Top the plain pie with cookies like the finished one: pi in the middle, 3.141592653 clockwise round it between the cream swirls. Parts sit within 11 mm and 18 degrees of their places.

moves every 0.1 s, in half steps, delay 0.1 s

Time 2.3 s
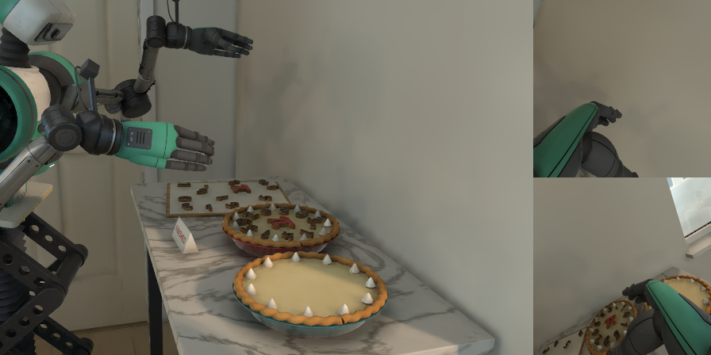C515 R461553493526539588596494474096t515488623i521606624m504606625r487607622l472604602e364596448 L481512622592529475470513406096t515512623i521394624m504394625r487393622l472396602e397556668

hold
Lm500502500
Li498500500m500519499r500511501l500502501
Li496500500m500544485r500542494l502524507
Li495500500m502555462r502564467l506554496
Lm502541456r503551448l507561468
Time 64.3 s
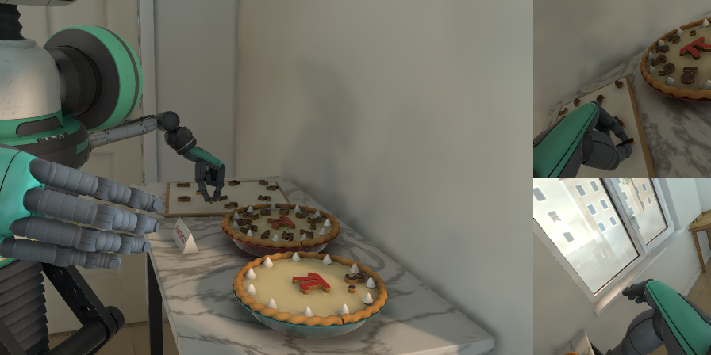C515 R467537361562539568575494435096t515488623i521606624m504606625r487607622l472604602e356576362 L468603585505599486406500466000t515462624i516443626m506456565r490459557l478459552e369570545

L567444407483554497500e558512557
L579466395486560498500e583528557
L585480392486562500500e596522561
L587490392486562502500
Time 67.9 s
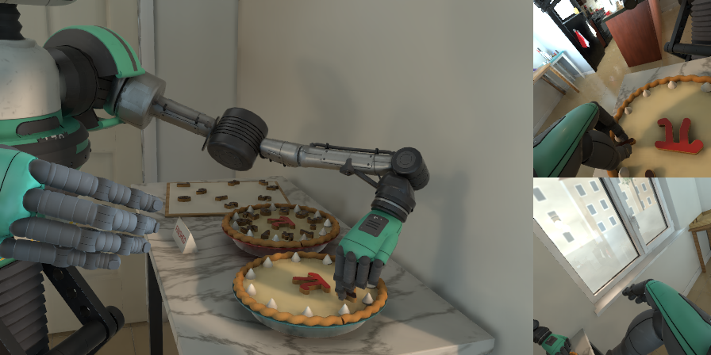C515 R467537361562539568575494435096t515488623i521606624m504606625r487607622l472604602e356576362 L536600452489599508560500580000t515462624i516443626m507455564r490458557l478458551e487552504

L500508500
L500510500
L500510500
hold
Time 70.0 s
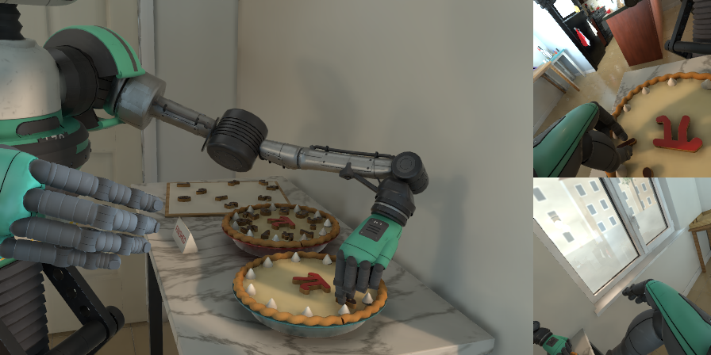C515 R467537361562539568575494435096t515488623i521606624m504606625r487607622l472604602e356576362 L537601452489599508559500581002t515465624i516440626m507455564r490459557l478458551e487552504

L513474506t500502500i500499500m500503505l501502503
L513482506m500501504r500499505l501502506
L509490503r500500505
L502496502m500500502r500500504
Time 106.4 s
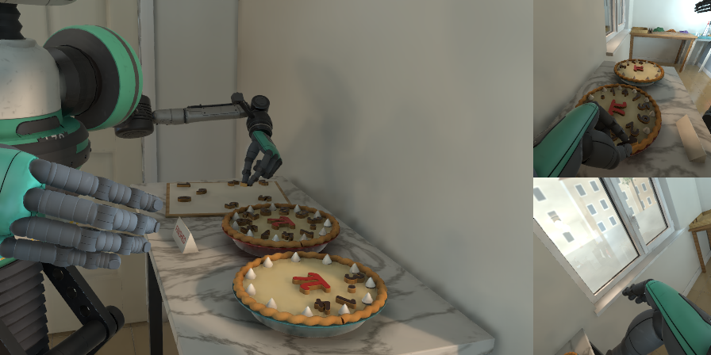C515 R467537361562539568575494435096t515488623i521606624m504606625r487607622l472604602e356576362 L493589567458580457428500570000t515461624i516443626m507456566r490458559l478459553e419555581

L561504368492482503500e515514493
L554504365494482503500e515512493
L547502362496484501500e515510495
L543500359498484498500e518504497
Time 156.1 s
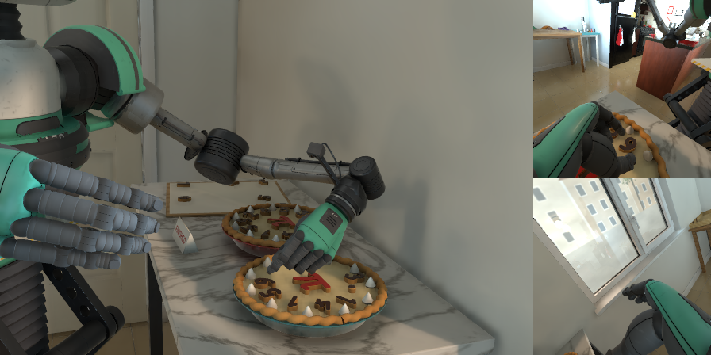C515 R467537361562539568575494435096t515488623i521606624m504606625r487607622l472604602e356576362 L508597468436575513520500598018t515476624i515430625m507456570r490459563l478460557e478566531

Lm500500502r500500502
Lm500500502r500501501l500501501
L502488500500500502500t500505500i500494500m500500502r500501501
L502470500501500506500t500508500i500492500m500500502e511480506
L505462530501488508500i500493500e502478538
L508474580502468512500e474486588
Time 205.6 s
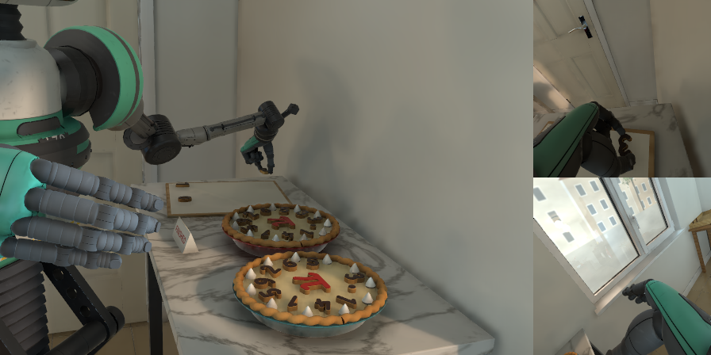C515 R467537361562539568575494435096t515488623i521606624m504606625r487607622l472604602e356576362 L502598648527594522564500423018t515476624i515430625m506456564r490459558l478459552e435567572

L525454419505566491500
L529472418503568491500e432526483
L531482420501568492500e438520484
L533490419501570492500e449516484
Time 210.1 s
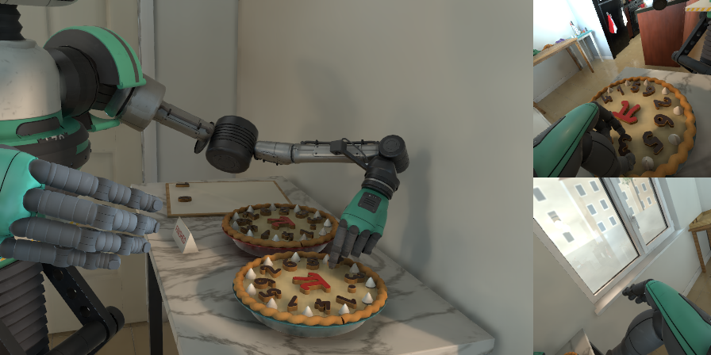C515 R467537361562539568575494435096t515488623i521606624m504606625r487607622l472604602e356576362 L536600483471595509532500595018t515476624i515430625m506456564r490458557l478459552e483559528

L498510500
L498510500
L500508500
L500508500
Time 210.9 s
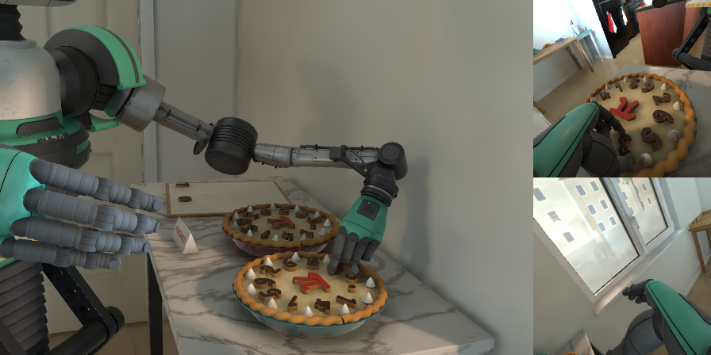C515 R467537361562539568575494435096t515488623i521606624m504606625r487607622l472604602e356576362 L535603483471595509532500595018t515476624i515430625m506456564r490458557l478459552e483560527

L500500500
hold
hold
hold
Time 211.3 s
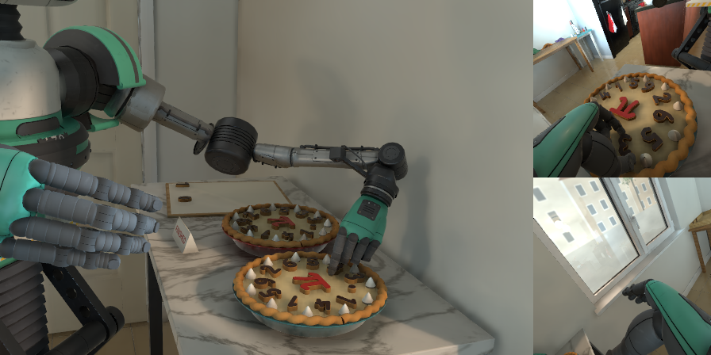C515 R467537361562539568575494435096t515488623i521606624m504606625r487607622l472604602e356576362 L536603483471595510532500595018t516476624i515430625m506456564r490457557l478459552e483560527

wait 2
Li500507499
Lt500496499i500503499
L500498500t500501500i501500500
Li501499500
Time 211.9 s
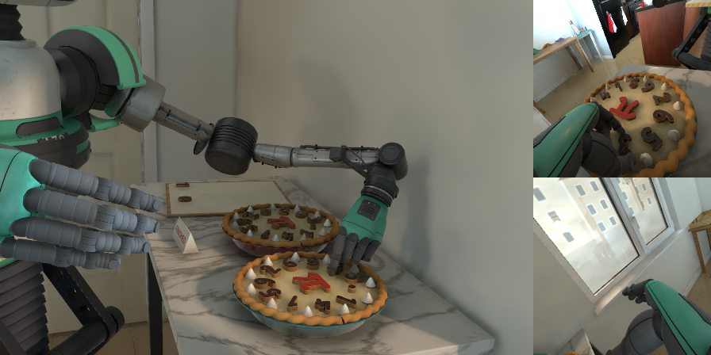C515 R467537361562539568575494435096t515488623i521606624m504606625r487607622l472604602e356576362 L536603483471595510532500595019t516476624i515429625m506456564r490457557l478459552e483560527

L500496500t500502500i500499500
L500490500t500502500i500498500
L498482500t500503500i500497500
L498470502t500504500m500500502r500501501l500501501
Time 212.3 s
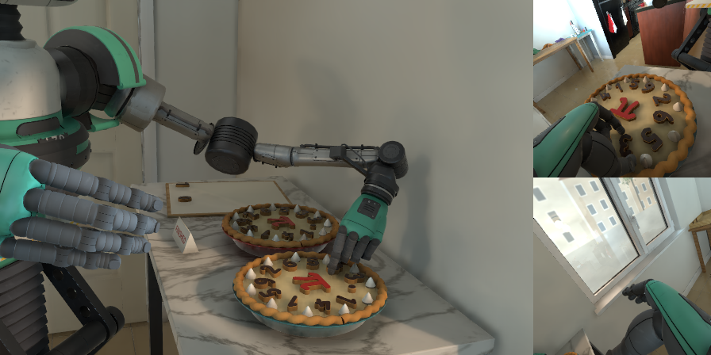C515 R467537361562539568575494435096t515488623i521606624m504606625r487607622l472604602e356576362 L536602483471595510532500595022t516479624i515428625m506456564r490457557l478459552e483560527

L496462503m500501505r500502503l501502503
L496460503i500499500m500500506r500503504l501503503
L496468501t499501500m500500506r500501506l501501505e502490512
L498480500m500500505
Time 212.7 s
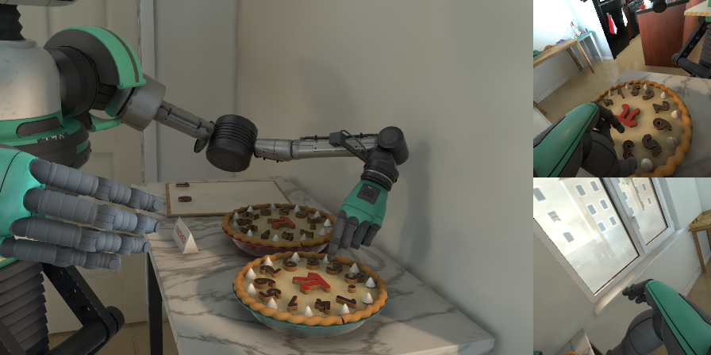C515 R467537361562539568575494435096t515488623i521606624m504606625r487607622l472604602e356576362 L535595484471595509532500595026t516482624i515425625m506456569r490460560l479461555e483559529

L498492500
Lm500500502r500500502l500500502
Lr500500502
Lm500500501
L497494494502496502500t500505500i500494500l500500501
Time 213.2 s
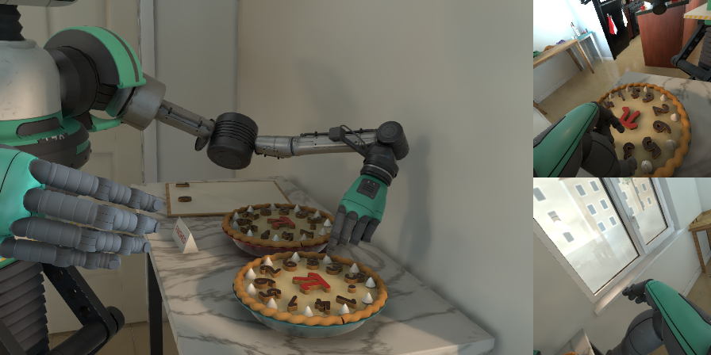C515 R467537361562539568575494435096t515488623i521606624m504606625r487607622l472604602e356576362 L535593484471595510532500595027t515482624i515425625m506456574r490460565l479461559e483558530

L489484482502492502500t500511500i499488500e498496513
L476470464503486506500t500516500i499484500e495496519
L462456446501478508500t500514500i500486500
L452448431502472510500
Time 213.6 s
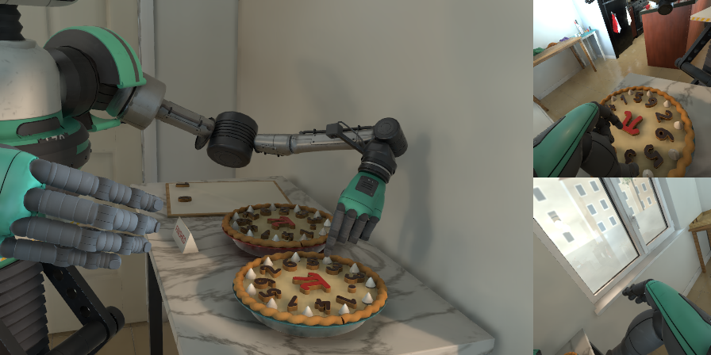C515 R467537361562539568575494435096t515488623i521606624m504606625r487607622l472604602e356576362 L532590480469594509527499596042t515492625i515414625m506456574r490460566l478461560e483557532

L444444424502468512500
L441450419500466514500
L439460415498464514500
L438470411498462514500
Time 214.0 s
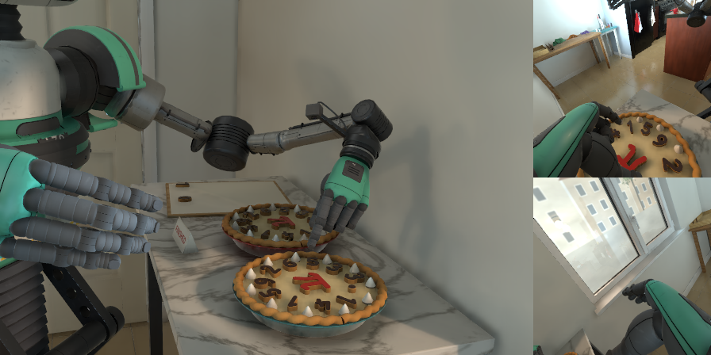C515 R467537361562539568575494435096t515488623i521606624m504606625r487607622l472604602e356576362 L521580465460592503506499600055t515501624i515406625m506456574r490460566l478461560e481561534

L436478411499462516500
L434484410497462517500
L434488410496462515500
L434492410496460515500
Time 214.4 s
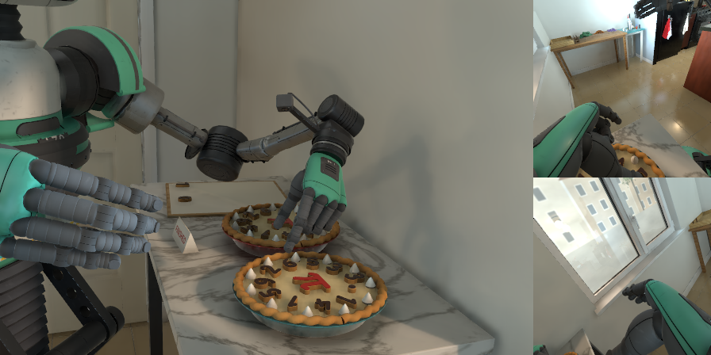C515 R467537361562539568575494435096t515488623i521606624m504606625r487607622l472604602e356576362 L508575447452587491481500598055t515501624i515405625m506456574r490460566l478461560e478566533

L434494410494460515500e486526488
L432498410492462514500e485526484
L432498410492462514500e483528474
L432498410492462514500
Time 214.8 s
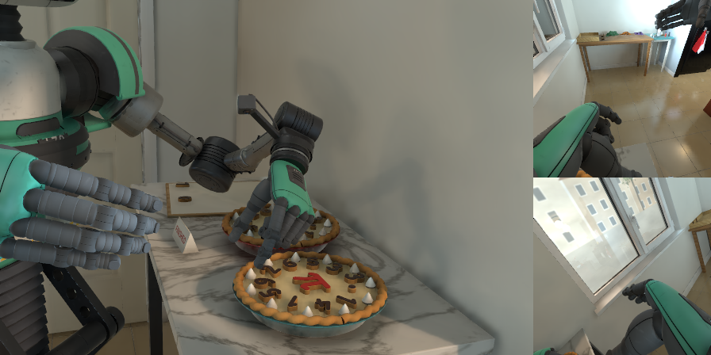C515 R467537361562539568575494435096t515488623i521606624m504606625r487607622l472604602e356576362 L495574428448582475455500589055t515501624i515405625m506456574r490460566l478461560e475571530

L432500408492460512500
L432502408490460512500
L430500409490460512500
L432500412490462510500
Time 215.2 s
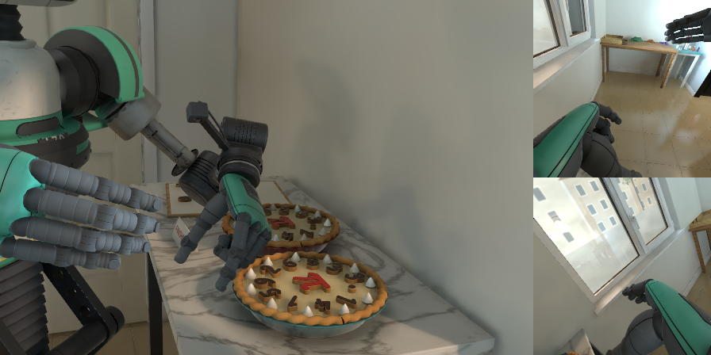C515 R467537361562539568575494435096t515488623i521606624m504606625r487607622l472604602e356576362 L481574409451575456433500575055t515501624i515405625m506456574r490460566l478461560e471578521

L435500416489464508500
L445500428489468506500e472520442
L456498447493476505500e487506458
L476498468494484503500e493502473
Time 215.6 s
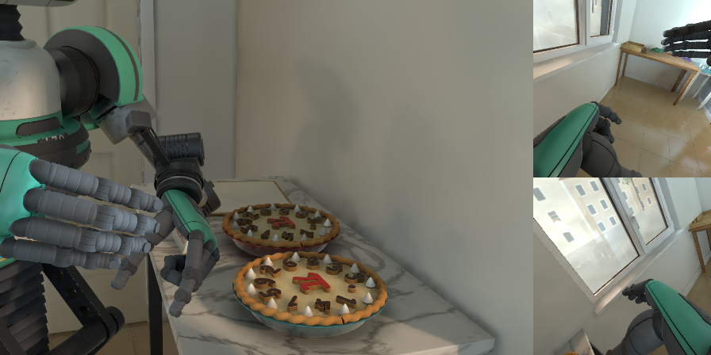C515 R467537361562539568575494434096t515488623i521606624m504606625r487607622l472604602e356576362 L468574391459568440418500557055t515501624i515405625m506456574r490460566l478461560e464584508

L489500486
hold
hold
hold
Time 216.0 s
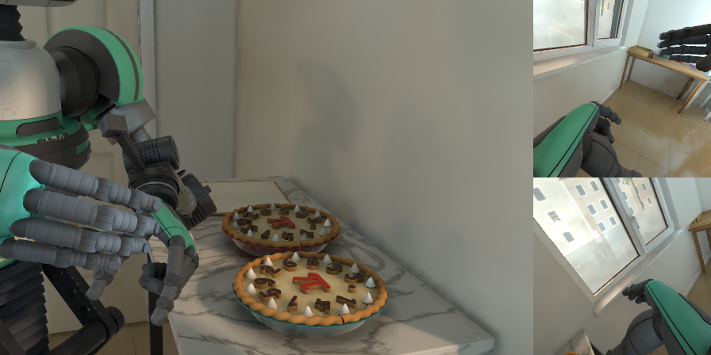C515 R467537361562539568575494435096t515488623i521606624m504606625r487607622l472604602e356576362 L465574386462566435414500551055t515501624i515405625m506456574r490460566l478461560e463585505

hold
hold
hold
hold
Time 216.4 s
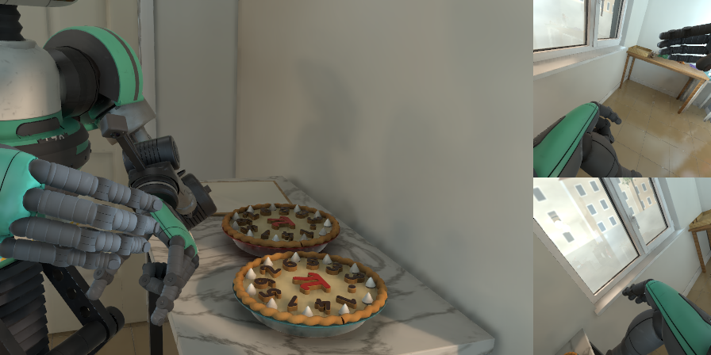C515 R467537361562539568575494435096t515488623i521606624m504606625r487607622l472604602e356576362 L465574387462566436414500551055t515501624i515405625m506456574r490460566l478461560e463585505

hold
hold
hold
hold
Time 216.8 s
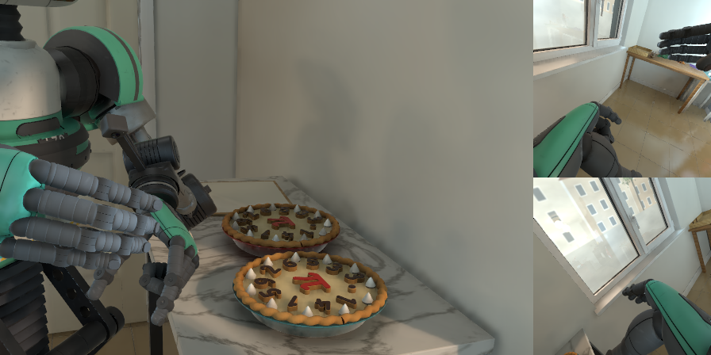C515 R467537361562539568575494435096t515488623i521606624m504606625r487607622l472604602e356576362 L465574387462566436414500551055t515501624i515405625m506456574r490460566l478461560e463585505

done
